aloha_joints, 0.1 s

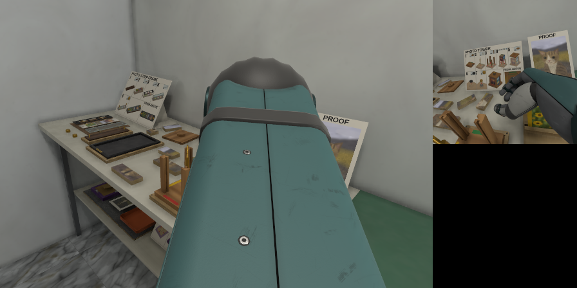R joints 81 68 57 -6 63, 223 -832 186, 61 -49 -62, -60 -80 4, 23, tips 15 28 124, 21 66 125, 4 66 125. Torso joints 745. Base. Camera 89 -80 535, 21 -90 -39, -97 -25 5
[1.421, 1.184, 0.987, -0.112, 1.096, 0.24, 0.015, 0.028, 0.124, 0.021, 0.066, 0.125, 0.004, 0.066, 0.125, 0.745, 0.000, 0.000, 0.000]

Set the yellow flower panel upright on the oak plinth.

[1.425, 1.181, 0.991, -0.114, 1.096, 0.24, 0.015, 0.028, 0.124, 0.021, 0.066, 0.125, 0.004, 0.066, 0.125, 0.745, -0.008, 0.000, -0.001]
